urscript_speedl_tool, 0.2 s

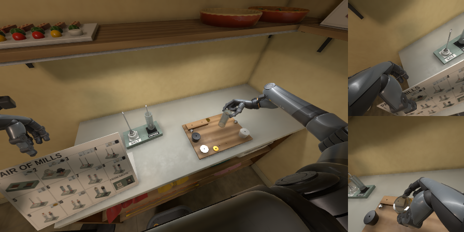R 331 508 502, -69 65 -32, -33 12 94, 25, tips 16 16 123, 26 72 125, 6 44 69, -13 40 61. L -448 341 190, 18 94 -30, 50 -35 -79, 59, tips 17 -9 124, 27 -85 125, 6 -85 125, -16 -85 121. Base. Head -16 47. Camera 678, 0 73 68, 100 0 0

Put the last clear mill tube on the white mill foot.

speedl(in_tool([0.206, 0.059, 0.079, -0.03, 0.01, 0.02]), a=5) # right
rq_move(227) # right
set_thumb([0.000, 0.000, 0.000]) # right
set_index([0.000, 0.000, 0.000]) # right
set_middle([0.000, 0.000, -0.010]) # right
set_ring([0.000, 0.000, -0.010]) # right
speedl(in_tool([0.000, 0.000, 0.000, 0.00, 0.00, 0.00]), a=5) # left
rq_move(96) # left
set_thumb([0.000, 0.000, 0.000]) # left
set_index([0.000, 0.000, 0.000]) # left
set_middle([0.000, 0.000, 0.000]) # left
set_ring([0.000, 0.000, 0.000]) # left
set_base([0.000, 0.000, 0.00])
set_head([0.00, 0.00])
